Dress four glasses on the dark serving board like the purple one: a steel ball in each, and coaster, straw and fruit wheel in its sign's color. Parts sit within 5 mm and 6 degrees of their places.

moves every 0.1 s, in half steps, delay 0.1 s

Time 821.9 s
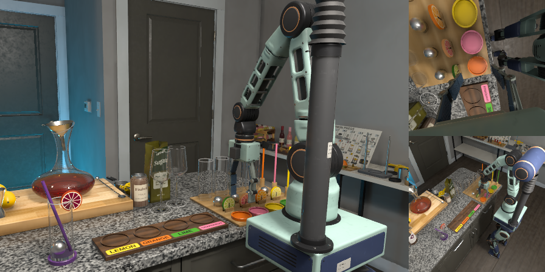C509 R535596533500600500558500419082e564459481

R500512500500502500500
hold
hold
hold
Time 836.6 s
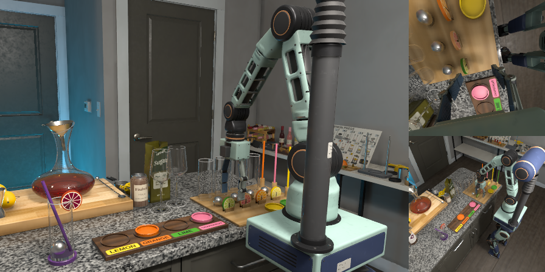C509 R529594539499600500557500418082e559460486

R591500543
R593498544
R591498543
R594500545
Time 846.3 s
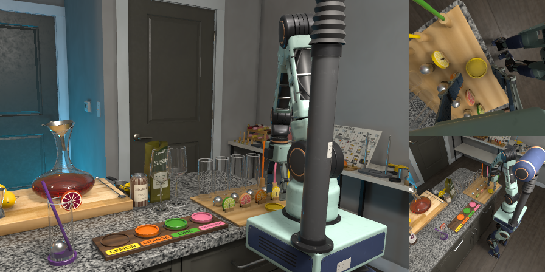C509 R568599556500600499534500406082e564463498

hold
R498524499
R497546498
R497546498
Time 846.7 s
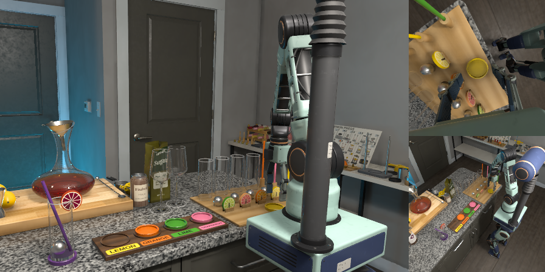C509 R568601556500600500534500406082e563464499

R498532499
R500520500
R500514500
hold
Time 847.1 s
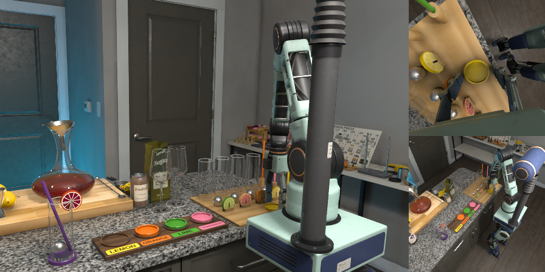C509 R568609555500600500534500406082e562467505

hold
hold
R500500500500500500485
hold
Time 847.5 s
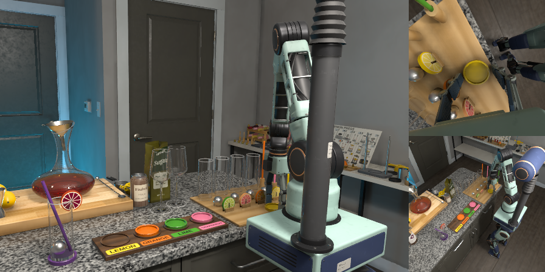C509 R568610555500600500534500406082e562467506

hold
hold
hold
hold
R500500500500500500496
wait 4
R491466495
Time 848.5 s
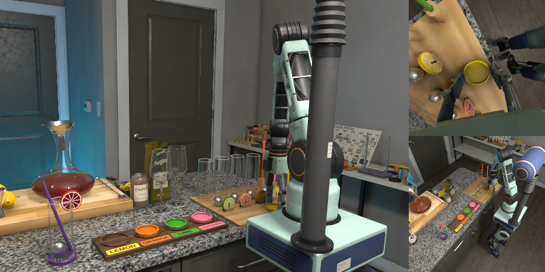C509 R568610555500600500534500406071e562467506

R477434488
R452432471
R427450459
R409470450
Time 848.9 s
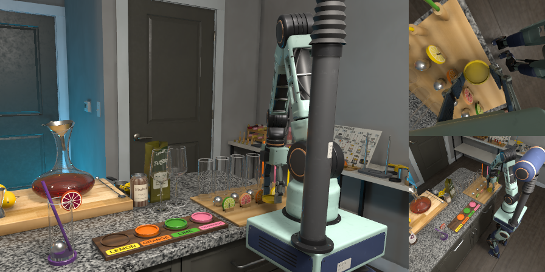C509 R563599552500600500534500406071e562462495

R405486448
R405496448
R404498450
R402500449
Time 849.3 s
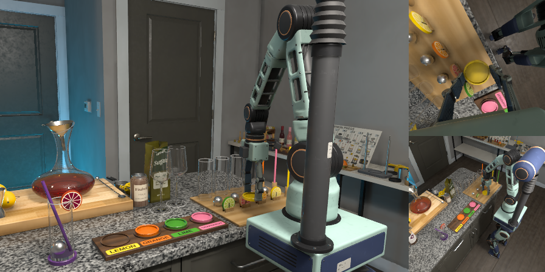C509 R543595541501600501534500406071e562460485

R404500447
R404498447
R405498448
R404498447
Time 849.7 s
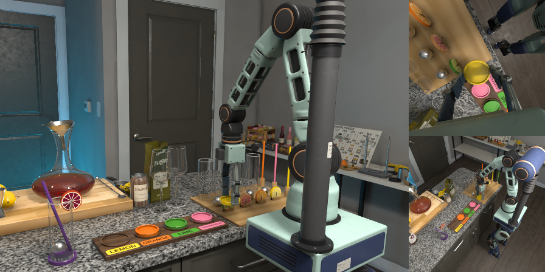C509 R522595529501600501534500406071e558460482

R402498446
R402498449
R404498450
R402498446
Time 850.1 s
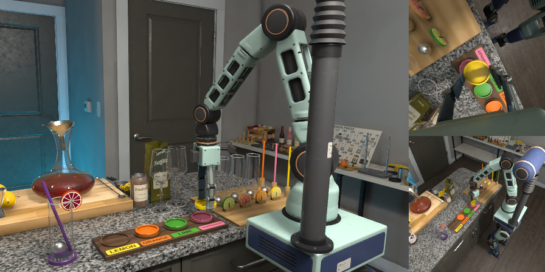C509 R502595518501600501534500406071e550461481

R405498448
R404498447
R404498447498500503500
R404498447
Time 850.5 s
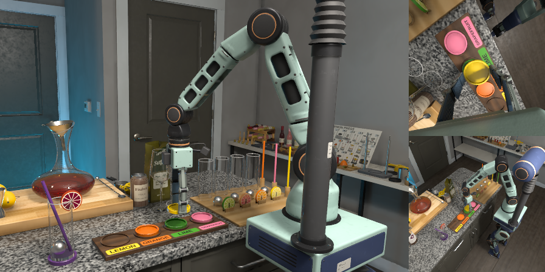C509 R481594506501600500534500406071e539465480

R405498448
R404498447
R405500448
R407506449e441538493
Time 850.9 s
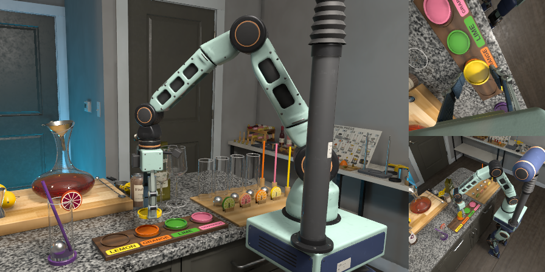C509 R460594494501600500534500406071e527470477

R410516451e439542494
R434538465e446542493
R463554480e458536496
R485538494e477522500
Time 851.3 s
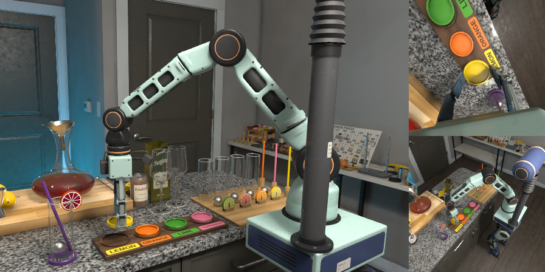C509 R442598484501600500534500406071e514479475

R496512500e495506501
R502500501e502498501
hold
R500502500
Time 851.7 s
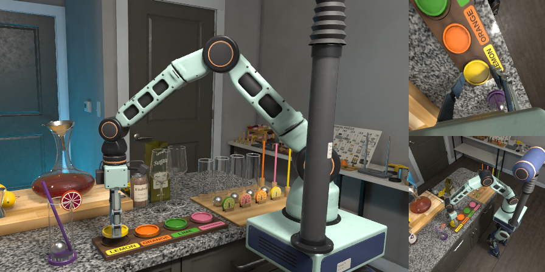C509 R440603483500600500534500406071e512482475

R499516502
R499528502
R499528502
R500518500
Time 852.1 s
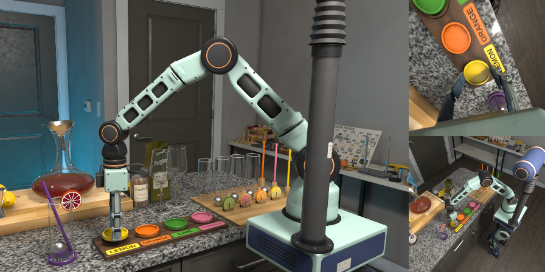C509 R440606483500600500534500406071e510483475

R500506500
hold
hold
R500500500500500500511
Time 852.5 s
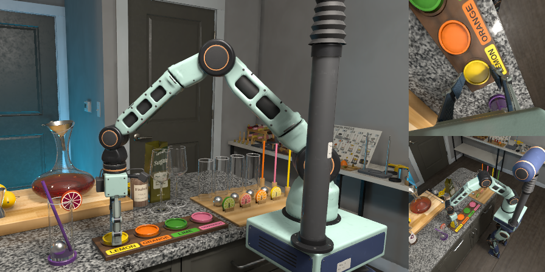C509 R440609483500600500534500406071e509484475

hold
hold
hold
hold
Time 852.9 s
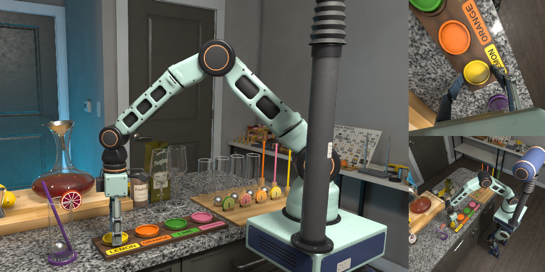C509 R440609483500600500534500406082e509484475

hold
R515474514
R534450529501496498500
R557454553505476499500
R574476567508452498500
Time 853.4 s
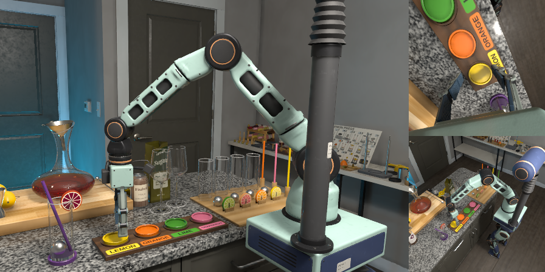C509 R445602488500600501537501407082e513481476

R581488574509442496500
R585490576510440494500
R583490575510440494500
R583490575510440494500
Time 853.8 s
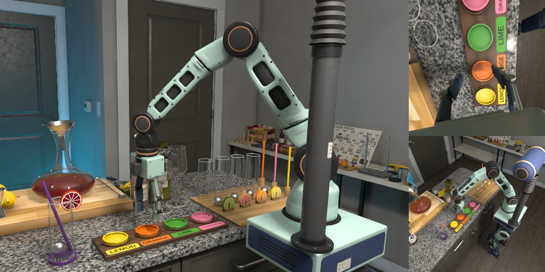C509 R462599504500600508573505431082e525472481

R583490575510440494500
R581490574510440494500
R583490575510440494500
R581492574509442496500
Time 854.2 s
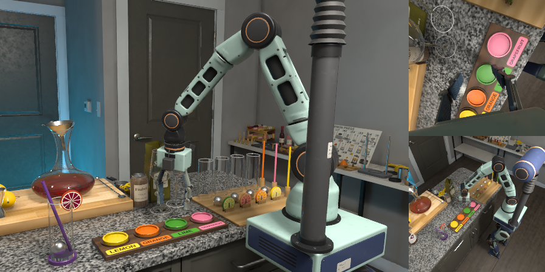C509 R480597521497599514596507471082e538466485

R583492575509442496500
R583490575512440496500
R585488576512438496500
R583490575510440494500
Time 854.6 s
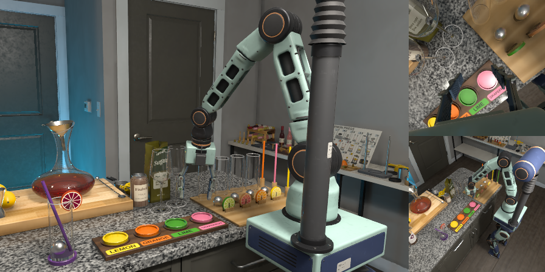C509 R498595537491598519599506516082e550463487

R585492576510440494500
R580498573510442494500
R561516562507464497500
R540532550e511514548
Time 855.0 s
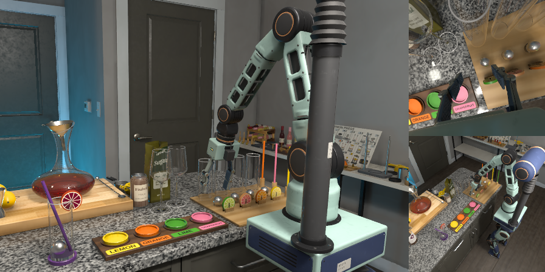C509 R515594553485597521584501555082e560461490

R519526530e505510535
hold
hold
hold
